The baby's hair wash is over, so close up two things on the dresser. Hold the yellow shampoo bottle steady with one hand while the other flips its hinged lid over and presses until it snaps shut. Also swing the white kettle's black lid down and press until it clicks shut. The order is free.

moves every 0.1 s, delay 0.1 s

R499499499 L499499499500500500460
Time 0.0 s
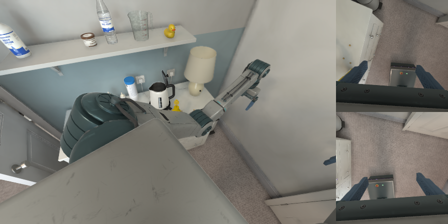C551 R672638281500600500559500419110e604617231 L601638378500600500559500419110e533617328

L494499504501498499460
L487499511503494498460
L476499520506490496500
L466500528508486494460
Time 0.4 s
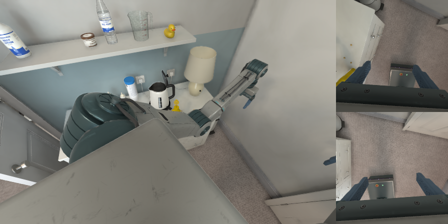C551 R672638281500600500559500419110e603617231 L599638380501600502562501422085e531618329

L457499534510483493460
L452498537510480493460
L449497538511479494465
L448496537510479494500
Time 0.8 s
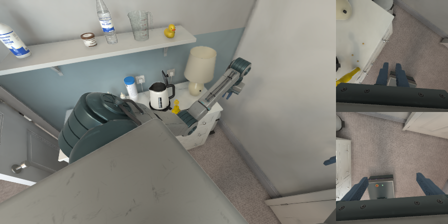C551 R672638281500600500559500419110e604617231 L585638391507599514577503436006e519625333

L446494536510479495500
L445492535510479495500
R499498499 L443490535510478496500
L441488534509478496500
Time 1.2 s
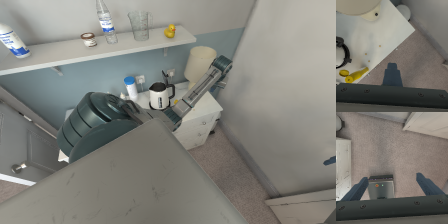C551 R672638281500600500559500419110e604617231 L567637404508596528591505458000e502629340

L440487533509478497500
L439485531508478498500
L439485530508477498500
L439484529507477499500
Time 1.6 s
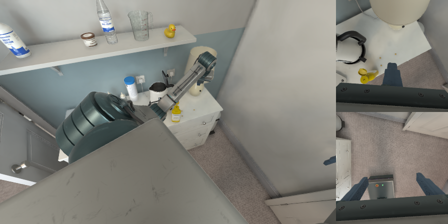C551 R672638281500600500559500419110e604617231 L546633415503592539599504483000e484628348

L439484528507477499500
L439484527507477499500
L440486526507477499500
L442488525507478499500
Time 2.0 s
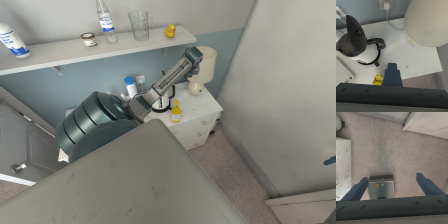C551 R672638281500600500559500419110e604617231 L526628425492589546599503511000e465623355

L450490522506481499500
L459492518505485500500
L473495511504490500500
L485497505
